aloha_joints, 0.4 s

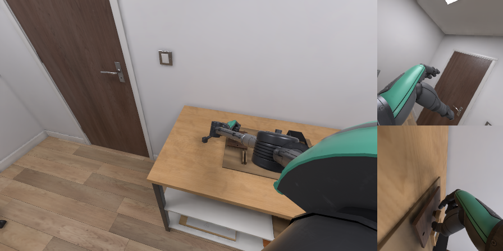R joints 43 34 -57 34 -3 -64 46, 481 -588 42, -44 -63 -64, 82 -57 0, 23, tips 15 20 125, 15 73 126, 6 44 74, -10 40 66, -22 39 59. L joints 21 44 54 115 82 -73 47, 381 459 682, 69 -71 -15, -69 -58 -44, 96, tips 15 12 123, 21 -106 124, 4 -106 125, -13 -107 122, -28 -104 102. Torso joints 419. Base. Head -30 41. Camera 76 -42 667, 65 -37 -66, -50 -87 0
[0.374, 0.762, 0.937, 2.009, 1.424, -1.281, 0.823, 1.00, 0.015, 0.012, 0.123, 0.021, -0.106, 0.124, 0.004, -0.106, 0.125, -0.013, -0.107, 0.122, -0.028, -0.104, 0.102, 0.750, 0.594, -0.987, 0.601, -0.049, -1.124, 0.811, 0.24, 0.015, 0.020, 0.125, 0.015, 0.073, 0.126, 0.006, 0.044, 0.074, -0.010, 0.040, 0.066, -0.022, 0.039, 0.059, 0.419, 0.000, 0.000, 0.000, -0.520, 0.717]

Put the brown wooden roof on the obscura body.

[0.374, 0.762, 0.937, 2.009, 1.424, -1.281, 0.822, 1.00, 0.015, 0.012, 0.123, 0.021, -0.106, 0.124, 0.004, -0.106, 0.125, -0.013, -0.107, 0.122, -0.028, -0.104, 0.102, 0.750, 0.594, -0.987, 0.601, -0.049, -1.124, 0.811, 0.12, 0.015, 0.028, 0.125, 0.015, 0.063, 0.126, 0.006, 0.044, 0.074, -0.010, 0.040, 0.065, -0.021, 0.039, 0.059, 0.419, 0.000, 0.000, 0.000, -0.517, 0.715]
